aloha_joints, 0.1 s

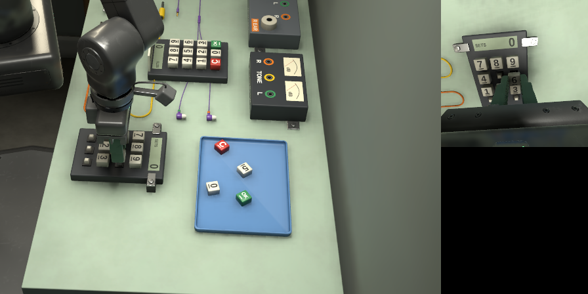R joints 53 44 108 0 28 143, 243 -351 59, 0 0 -100, -27 -96 0, 20. Torso joints 498. Camera 167 -1155 954, 21 64 -74, 97 -26 5
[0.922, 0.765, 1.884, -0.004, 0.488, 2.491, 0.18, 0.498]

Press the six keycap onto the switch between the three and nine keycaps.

[0.921, 0.780, 1.886, -0.004, 0.469, 2.493, 0.00, 0.498]
